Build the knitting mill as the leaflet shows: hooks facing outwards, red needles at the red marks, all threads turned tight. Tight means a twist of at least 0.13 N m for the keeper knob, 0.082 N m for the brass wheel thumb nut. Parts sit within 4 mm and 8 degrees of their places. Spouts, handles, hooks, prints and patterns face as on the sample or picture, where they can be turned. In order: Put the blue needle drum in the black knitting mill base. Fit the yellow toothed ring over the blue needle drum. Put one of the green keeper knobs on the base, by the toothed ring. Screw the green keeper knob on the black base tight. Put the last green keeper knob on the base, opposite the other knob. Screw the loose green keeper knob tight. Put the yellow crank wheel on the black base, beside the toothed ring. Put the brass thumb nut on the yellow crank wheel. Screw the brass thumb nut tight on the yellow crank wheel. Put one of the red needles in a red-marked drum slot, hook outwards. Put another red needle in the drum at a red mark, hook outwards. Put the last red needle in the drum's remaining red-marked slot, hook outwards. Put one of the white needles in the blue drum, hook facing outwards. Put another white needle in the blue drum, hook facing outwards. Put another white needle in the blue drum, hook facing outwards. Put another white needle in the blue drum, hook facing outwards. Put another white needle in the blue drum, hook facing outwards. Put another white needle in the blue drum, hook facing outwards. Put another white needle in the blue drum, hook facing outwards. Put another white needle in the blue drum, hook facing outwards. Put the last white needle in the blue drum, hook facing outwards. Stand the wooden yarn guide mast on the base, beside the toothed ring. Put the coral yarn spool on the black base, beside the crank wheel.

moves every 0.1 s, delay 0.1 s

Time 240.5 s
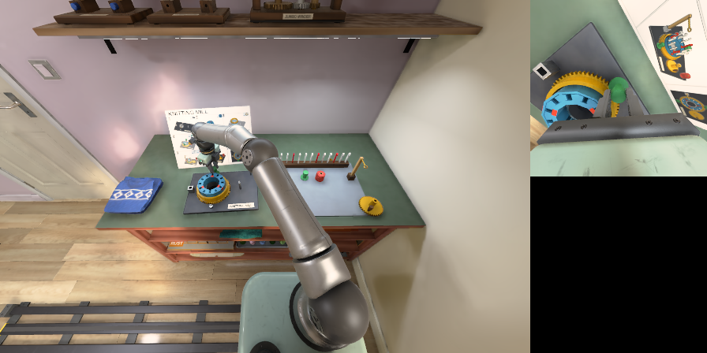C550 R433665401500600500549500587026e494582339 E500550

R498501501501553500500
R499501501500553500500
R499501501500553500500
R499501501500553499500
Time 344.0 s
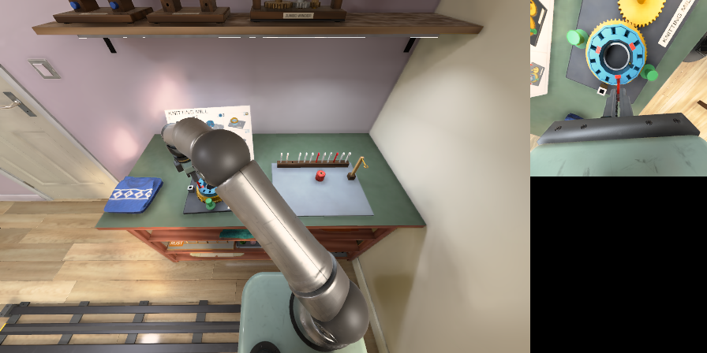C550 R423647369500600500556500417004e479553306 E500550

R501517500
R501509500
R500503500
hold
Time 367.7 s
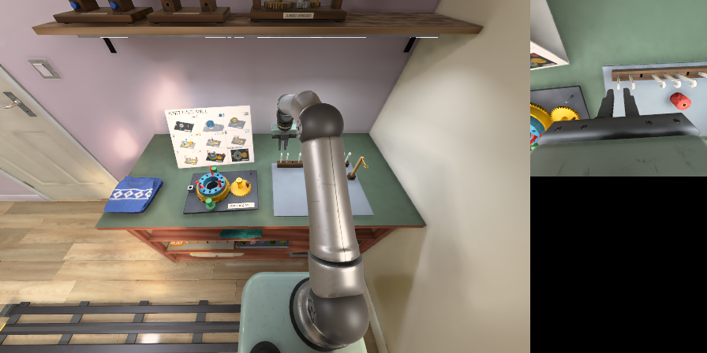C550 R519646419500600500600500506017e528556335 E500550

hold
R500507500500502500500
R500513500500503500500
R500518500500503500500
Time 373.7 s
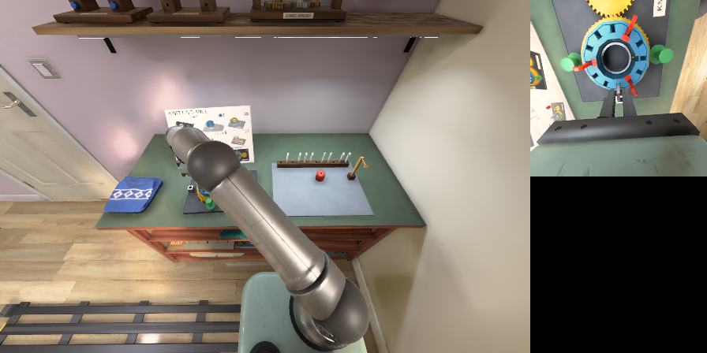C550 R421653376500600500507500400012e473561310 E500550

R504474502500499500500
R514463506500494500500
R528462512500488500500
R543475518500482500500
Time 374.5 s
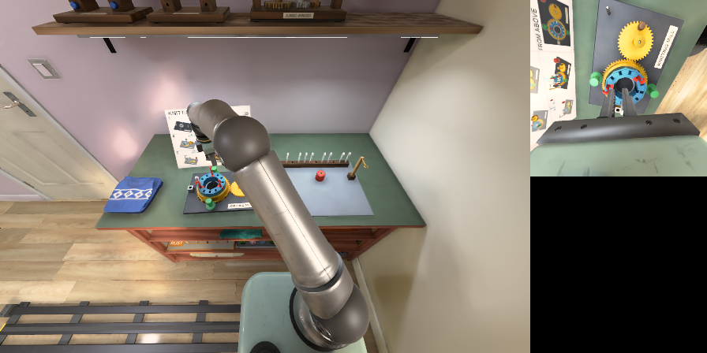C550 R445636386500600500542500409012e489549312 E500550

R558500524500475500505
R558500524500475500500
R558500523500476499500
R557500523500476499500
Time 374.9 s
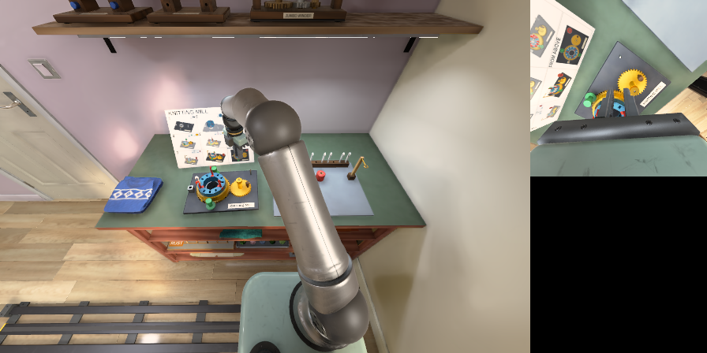C550 R471636397500600500572500431017e503546318 E500550

R557499523500475500500
R557500524500475500500
R557500524500476500500
R558500523500476500500
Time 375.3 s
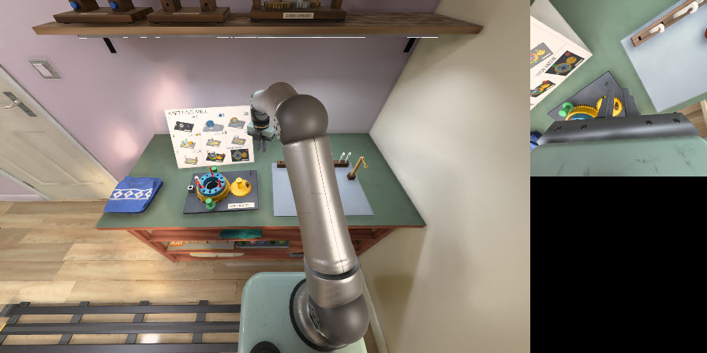C550 R496636407500600500592500462017e516546324 E500550

R556502522500476500500
R550510521500479500500
R539519517500483500500
R523523509500490500500
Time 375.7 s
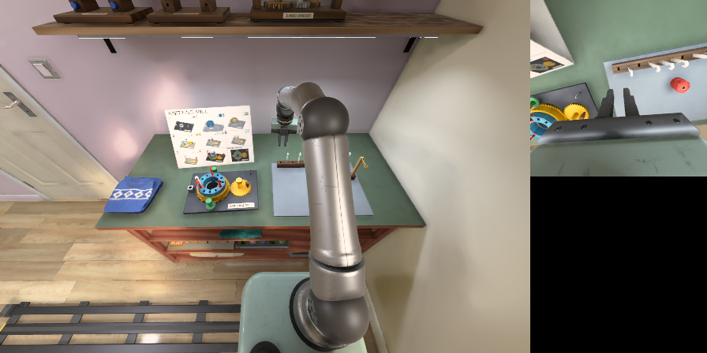C550 R520638417500600500600500496017e528551331 E500550

R508521503
R500512501501499499500
hold
hold
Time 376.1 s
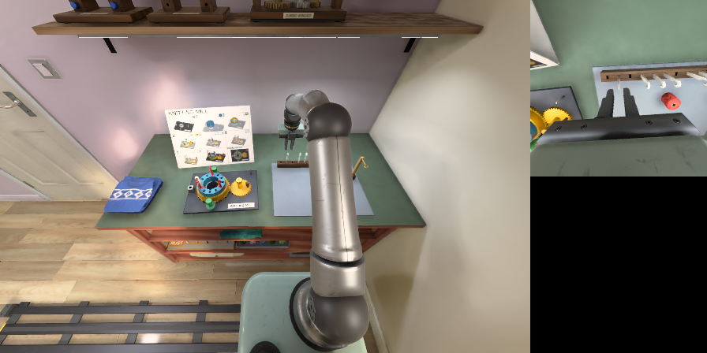C550 R526646419500600500600500505017e532556335 E500550

hold
R501507500
R501513500
R501519500
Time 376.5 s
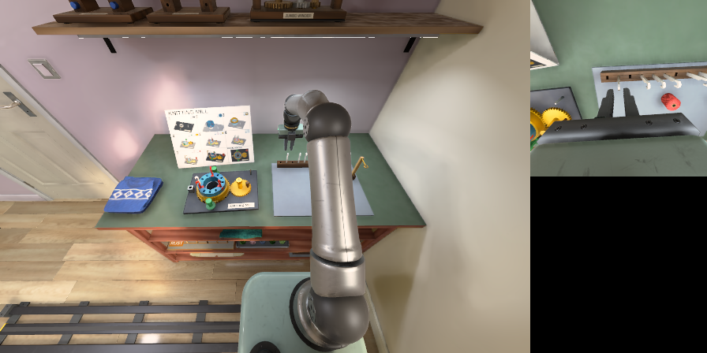C550 R526647420500600500600500505017e531556335 E500550

R500520500
R500518500
R500514500
R500507500
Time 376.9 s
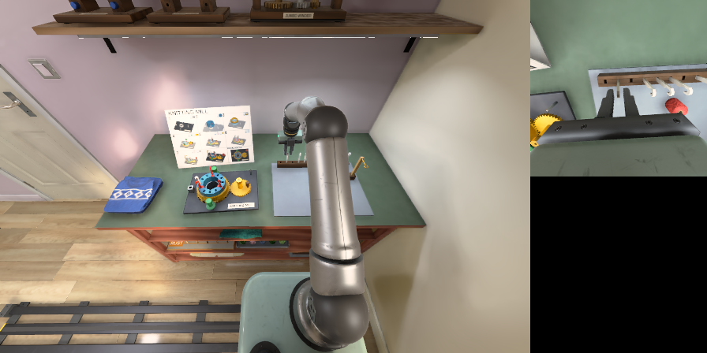C550 R527655419500600500600500505017e531559337 E500550

R500502500
hold
R500500500500500500483
hold
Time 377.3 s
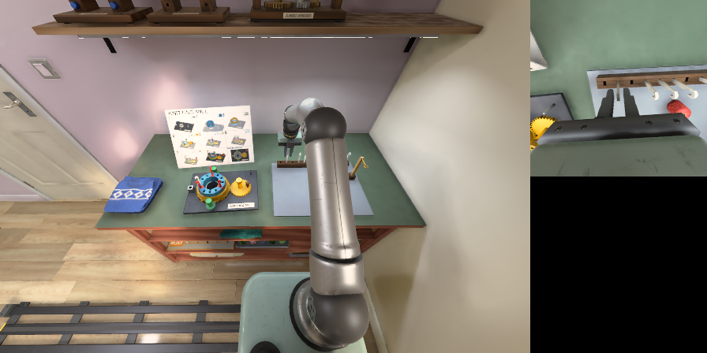C550 R527657419500600500600500505017e531560338 E500550

hold
hold
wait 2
R500489500
R499475499
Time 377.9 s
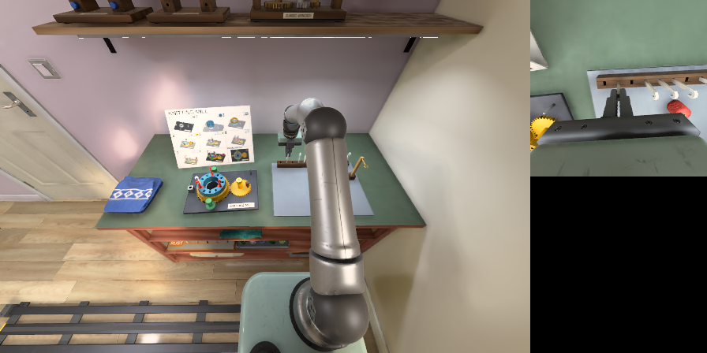C550 R527657419500600500600500505004e531560338 E500550

R495459497500501500500
R488451494500502500500
R474455486500504500500
R460467478499506500500
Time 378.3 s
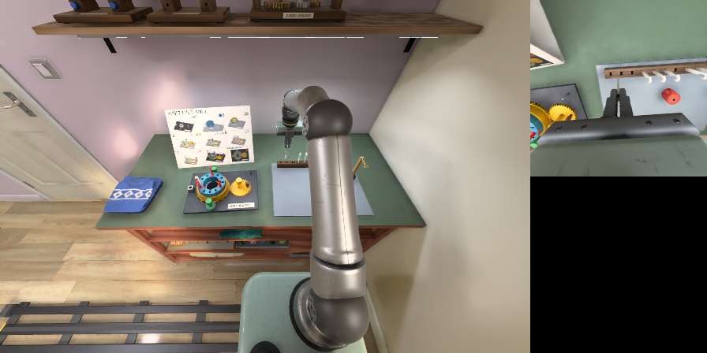C550 R523638417500600501600500503004e530553333 E500550

R451481473499507500500
R448489471500507500500
R446492470500508501500
R446493471499508501500
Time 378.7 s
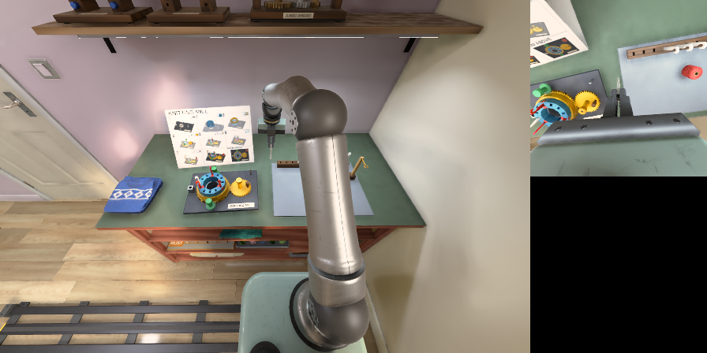C550 R501630405500600500600500492004e522543323 E500550

R447493471499508500500
R446492470500508500500
R446492470500508500500
R447493471500508500500
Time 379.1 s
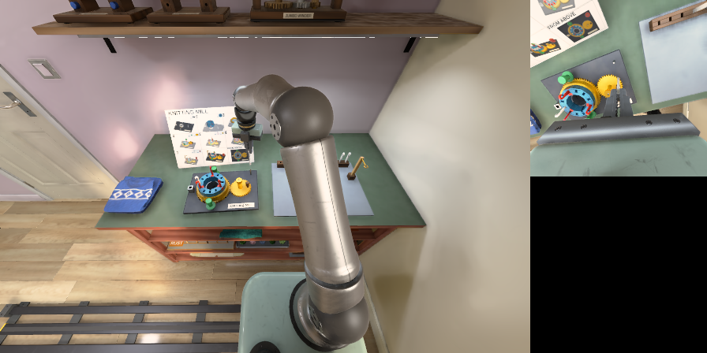C550 R477627392500600500598500480004e512539315 E500550

R447493471500508500500
R446492470500507501500
R446492471500507501500
R447494471500508500500
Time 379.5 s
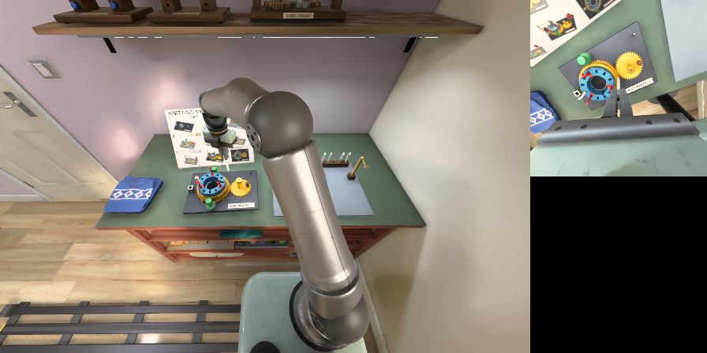C550 R454624379500600500595500468004e503538308 E500550

R449501472500508500500
R454510475500507501500
R466523482499505501500
R479533488
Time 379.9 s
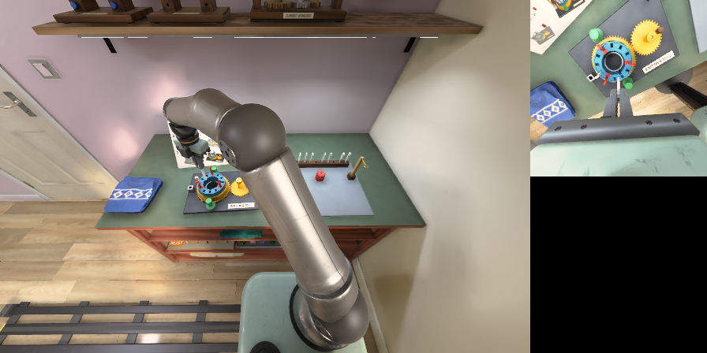C550 R433626367500600500591500458004e493540304 E500550

R490533495500501500500
R497526498
R500514500
hold
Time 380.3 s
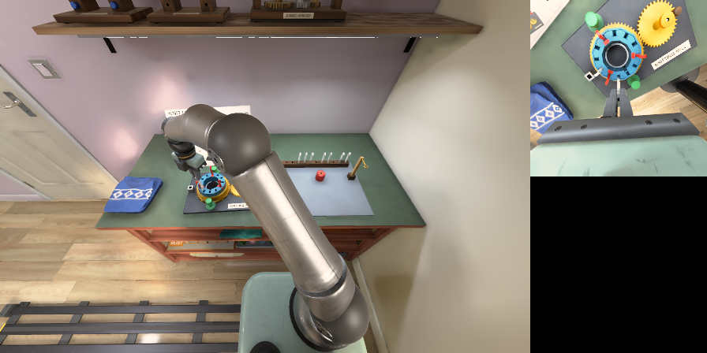C550 R429639365500600500590500456004e488545306 E500550

hold
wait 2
R500503500500500499500
R500507500
R500512500
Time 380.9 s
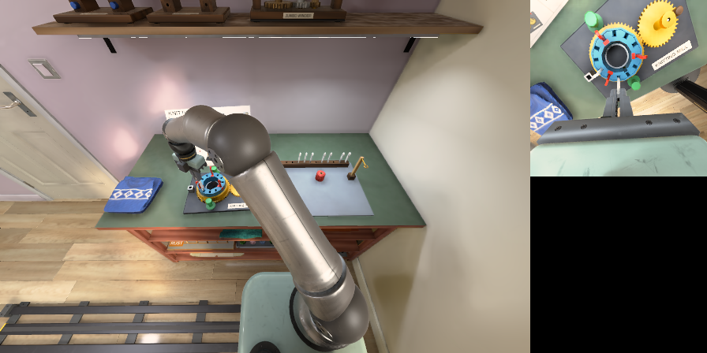C550 R429639365500600500590500456004e487545306 E500550

R500515500
R500520500
R500524500
R500522500
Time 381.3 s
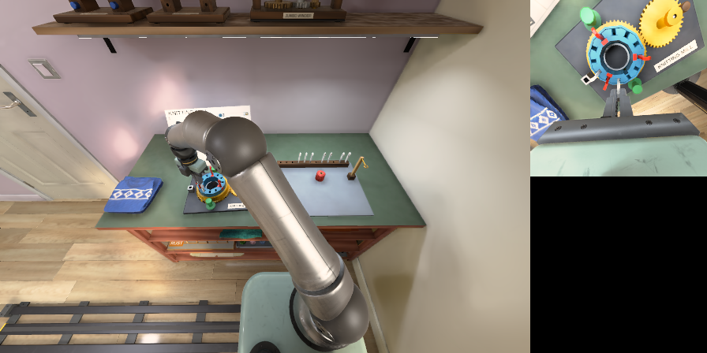C550 R429646365501600500590499456004e486547307 E500550

R500517500
R500509500
hold
hold
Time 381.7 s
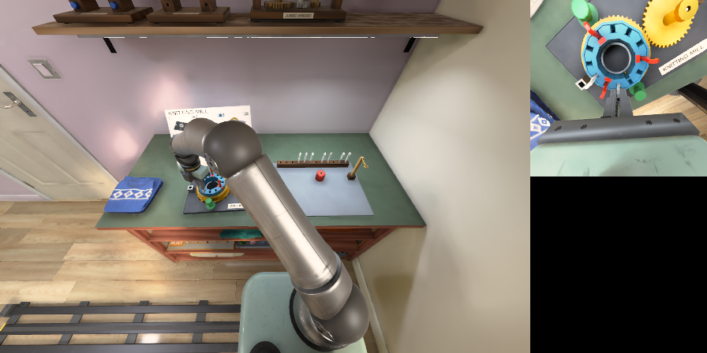C550 R429653365501600500590499456004e484550309 E500550

R500501500500500500510
R500501500500500500508
hold
hold
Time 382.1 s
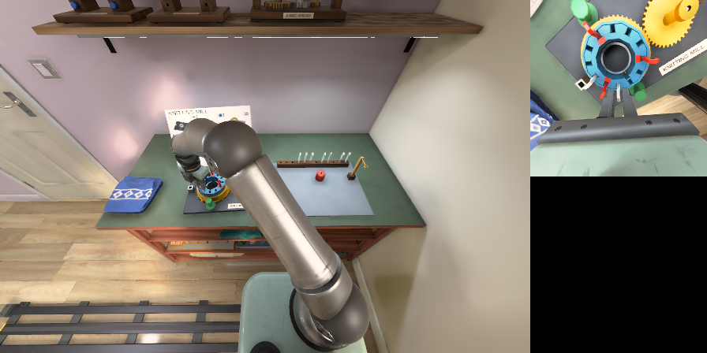C550 R429653365500600500590499456012e484550309 E500550

R500493501
R500482501
R506470503
R516461507500498499500
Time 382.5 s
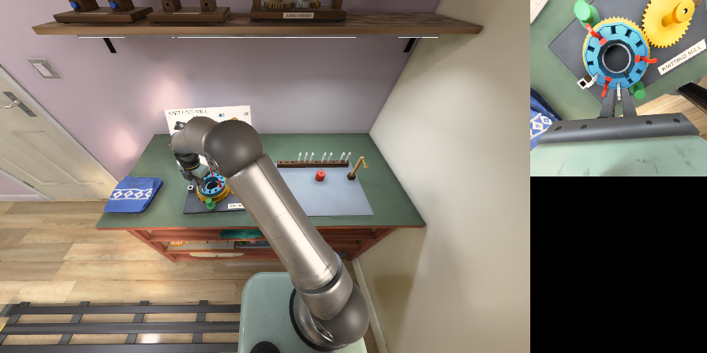C550 R429650365500600500590500456012e485549308 E500550

R531465515500496499500
R545481521500494500500
R554495525499494500500
R556499526499493500500
